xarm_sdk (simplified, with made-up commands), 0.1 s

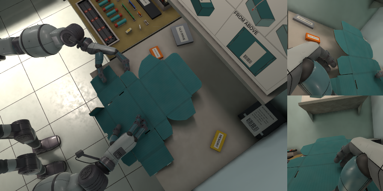R 707 -176 39, 37 70 -60, 89 -8 45, 85, tips 24 5 153, 30 111 155, 6 111 154. L 719 57 40, -1 -89 -45, -100 -3 8, 82, tips 22 -7 153, 29 -112 155, 6 -108 155. Base. Camera 753 -397 934, 6 33 -94, 94 -34 -6
right.set_servo_cartesian([707.2, -176.1, 38.7, 143.1, -40.8, 111.2])
right.set_gripper_position(611)
right.move_thumb(23.6, 5.2, 153.1)
right.move_index(29.8, 111.2, 154.7)
right.move_middle(5.9, 111.0, 154.3)
left.set_servo_cartesian([719.5, 57.0, 40.1, 169.8, -62.6, -79.3])
left.set_gripper_position(589)
left.move_thumb(21.5, -7.3, 153.3)
left.move_index(29.4, -112.1, 155.1)
left.move_middle(6.1, -108.2, 154.8)
base.move(0.0, 0.0, 0.0)

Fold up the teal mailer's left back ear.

right.set_servo_cartesian([708.1, -175.5, 33.3, 142.7, -40.4, 111.5])
right.set_gripper_position(657)
right.move_thumb(15.1, -1.5, 152.1)
right.move_index(29.7, 110.7, 154.7)
right.move_middle(5.8, 111.1, 154.4)
left.set_servo_cartesian([717.7, 39.4, 51.8, 175.2, -60.5, -84.8])
left.set_gripper_position(579)
left.move_thumb(21.6, -7.8, 153.6)
left.move_index(29.5, -110.3, 155.1)
base.move(0.1, -0.1, 0.0)
